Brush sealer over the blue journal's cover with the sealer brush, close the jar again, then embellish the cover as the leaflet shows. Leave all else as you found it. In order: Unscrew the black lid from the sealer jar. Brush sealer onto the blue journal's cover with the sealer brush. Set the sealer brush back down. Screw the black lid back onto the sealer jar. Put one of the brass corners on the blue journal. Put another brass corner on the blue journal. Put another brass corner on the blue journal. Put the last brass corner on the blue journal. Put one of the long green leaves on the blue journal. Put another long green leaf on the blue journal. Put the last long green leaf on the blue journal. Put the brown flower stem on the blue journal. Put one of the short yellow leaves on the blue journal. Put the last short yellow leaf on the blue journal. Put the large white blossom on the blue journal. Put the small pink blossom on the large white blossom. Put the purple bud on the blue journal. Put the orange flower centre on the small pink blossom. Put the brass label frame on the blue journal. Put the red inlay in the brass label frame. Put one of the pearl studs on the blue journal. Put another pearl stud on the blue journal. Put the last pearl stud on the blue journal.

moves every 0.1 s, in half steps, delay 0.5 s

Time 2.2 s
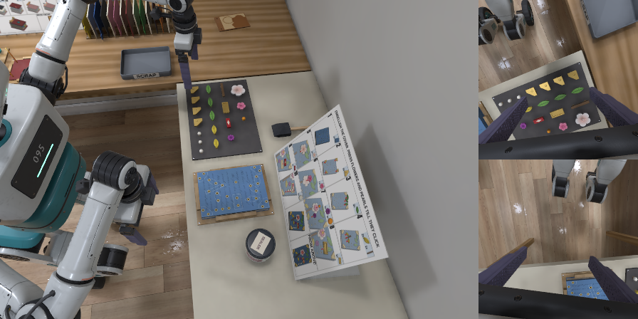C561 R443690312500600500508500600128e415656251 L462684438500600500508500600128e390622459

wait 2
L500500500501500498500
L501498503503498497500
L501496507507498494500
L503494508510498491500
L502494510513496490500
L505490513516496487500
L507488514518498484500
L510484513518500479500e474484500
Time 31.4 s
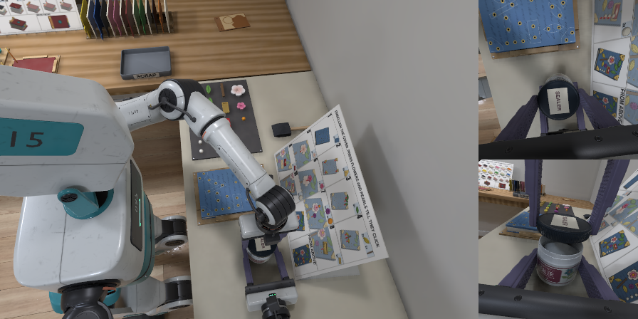C561 R519719303485531594599500516078e478678188 L519702300500600500598500519082e470623356

L398526495500568500500
L408544495501562503500
L423554497501552503500
L444560498499538502500
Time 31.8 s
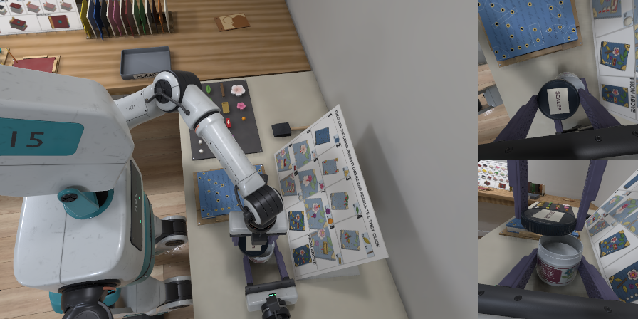C561 R519719303485531594599500516078e478678188 L506700300500600500599500488082e466617362

L464560497499524502500
L483556499499512502500
L494550499500504500500
L497540501
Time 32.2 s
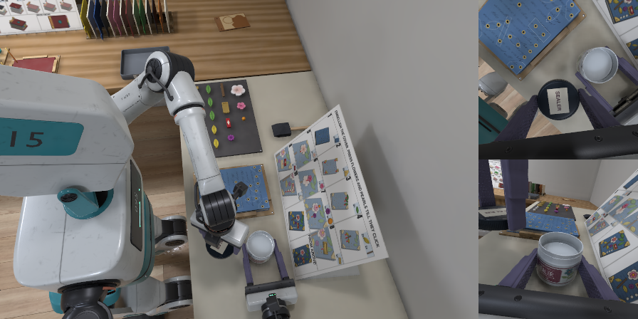C561 R519719303485531594599500516078e478678188 L488707299501600500585500448082e465615366

L500526500500500500516
L500514500
L500504500
hold
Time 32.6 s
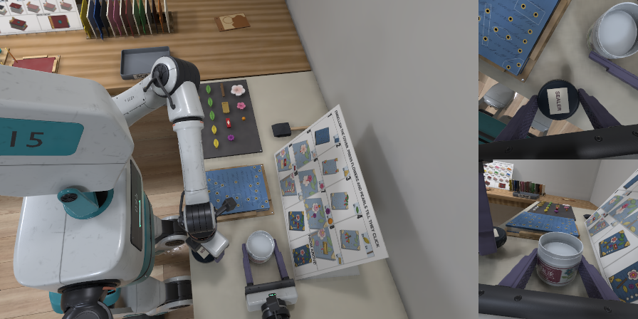C561 R519719303485531594599500516078e478678188 L481721299500600500576500435082e468619364

hold
hold
L500496500
L500474500
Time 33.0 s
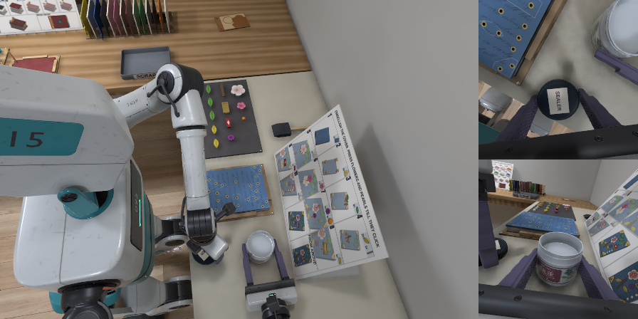C561 R519719303485531594599500516078e478678188 L481724299500600500576501435082e469620363

L501452503
L506444522501502498500
L514448548501506498460
L521470581503510499460
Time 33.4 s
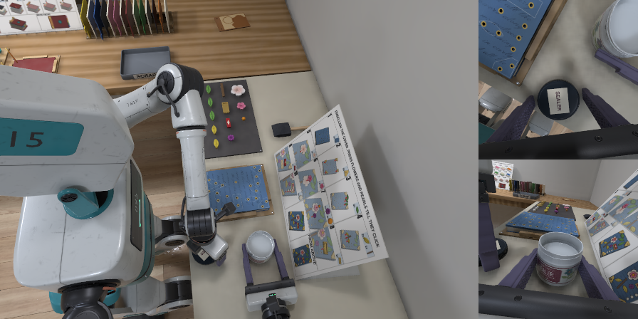C561 R519719303485531594599500516078e478678188 L481724299500600500576500435098e469620363

L529490604503512497460
L530500616503512497500
L530500618503514497464
L530500616505514498500
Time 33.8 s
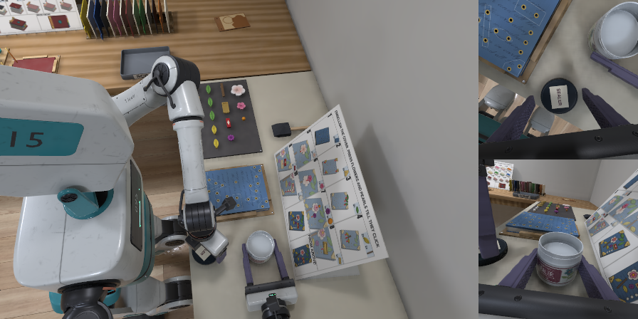C561 R519719303485531594599500516078e478678188 L482714302501600500575500434098e465616371

L532500616505514498500
L532500616504514495500
L532500616504512495500
L535500615506512496500e458522567
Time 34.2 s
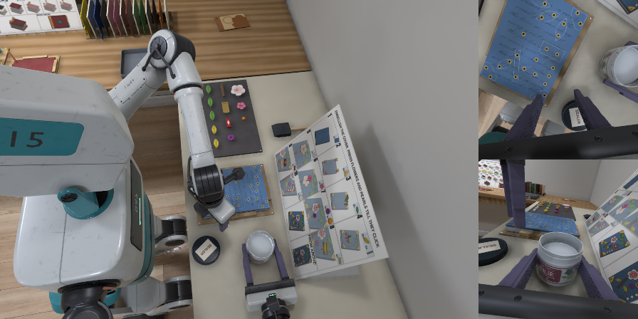C561 R519719303485531594599500516078e478678188 L488712325503600501568499427058e461617392

L540500613506514496500e460524557
L548500610504516495500e466528548
L556500607504516495500
L565502602505516493500
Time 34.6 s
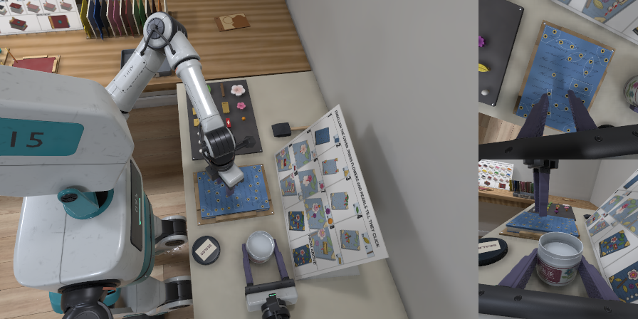C561 R519719303485531594599500516078e478678188 L495712350505600503560499420040e452623411

L574504595505518493500e500542526
L584504587505518493500e516540513
L593504577504518491500
L602504566504518491500
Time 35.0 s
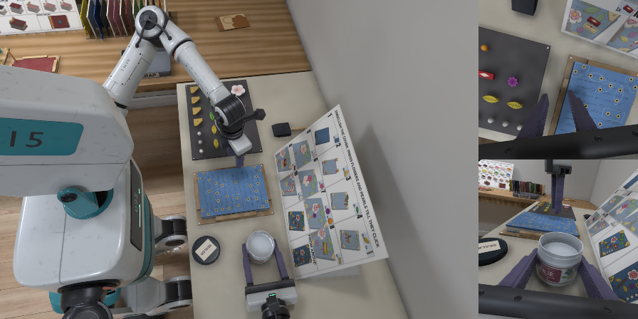C561 R519719303485531594599500516078e478678188 L504712375508600504551499414040e445629423

L608504558504518491500
L615506547504518491500
L617506538503518488500
L613506525503518488500
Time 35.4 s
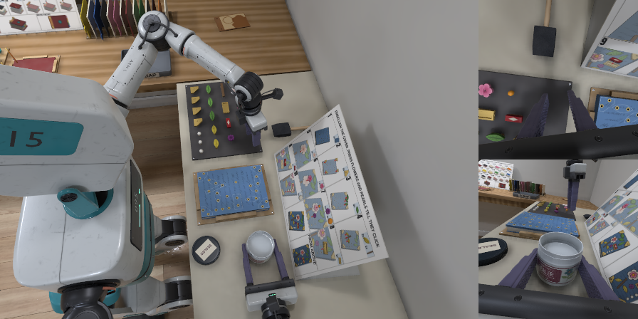C561 R519719303485531594599500516078e478678189 L521713395513599505539500408040e447637426

L606504518504516491500
L582502507503510493500
L556502501501506492500
L531500498501504494500
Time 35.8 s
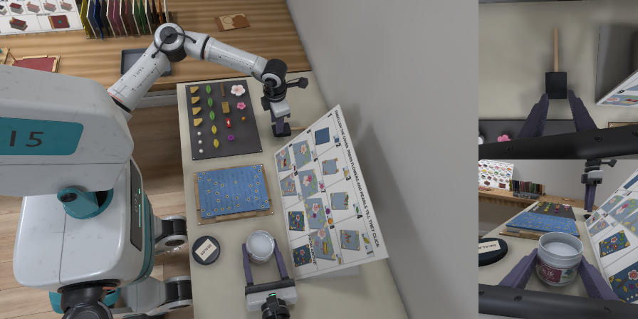C561 R519719303485531594599500516078e478678189 L547714409520598505524500403040e460644418

hold
hold
hold
L511516500500496496500
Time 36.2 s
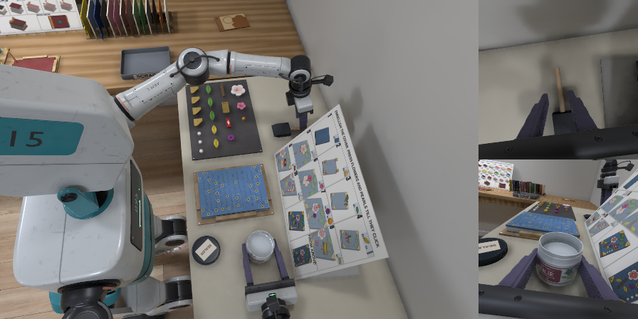C561 R519719303485531594599500516078e478678189 L563715412524597504516500401040e473651405

L520534500501494494500
L519540502
L514534502502500496460
L506520501501500498500
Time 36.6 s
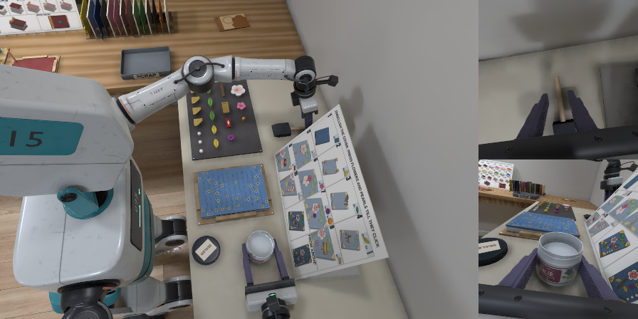C561 R519719303485531594599500516078e478678189 L566715412525597504515500401040e474652404

L502506501
hold
hold
hold
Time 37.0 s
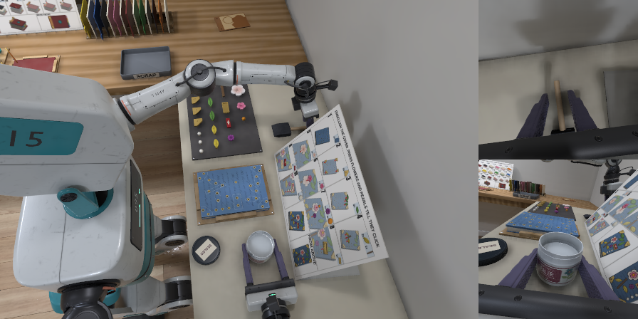C561 R519719303485531594599500516078e478678189 L569723412528596505517500401040e475656402

L500496500
L500478500
L496454498
L480440496500506496500
